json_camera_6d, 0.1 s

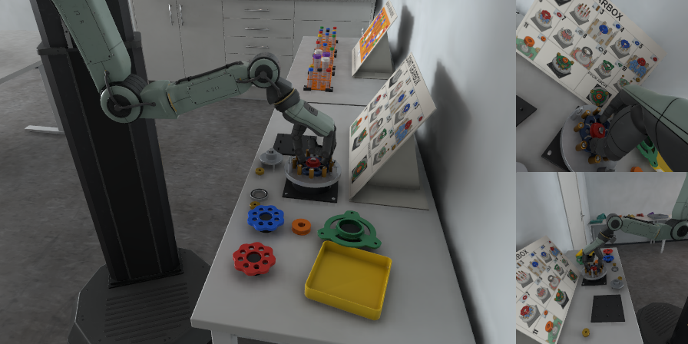R 144 -38 1008, 2 84 54, 98 9 -18, 22, tips 20 27 148, 20 85 150, 8 53 89, -14 49 80. Base. Camera 603, -2 -84 -54
{"arm": {"position": [0.144, -0.038, 1.008], "rotation": [0.198, -0.532, 0.823, 0.980, 0.093, -0.175], "gripper": 0.022, "thumb": [0.020, 0.027, 0.148], "index": [0.020, 0.085, 0.150], "middle": [0.008, 0.053, 0.089], "ring": [-0.014, 0.049, 0.080]}, "base": [0.000, 0.000, 0.000]}

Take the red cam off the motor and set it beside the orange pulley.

{"arm": {"position": [0.143, -0.037, 1.008], "rotation": [0.198, -0.532, 0.824, 0.980, 0.094, -0.175], "gripper": 0.019, "thumb": [0.020, 0.031, 0.148], "index": [0.020, 0.080, 0.150], "middle": [0.008, 0.053, 0.090], "ring": [-0.014, 0.049, 0.080]}, "base": [0.000, 0.000, 0.000]}
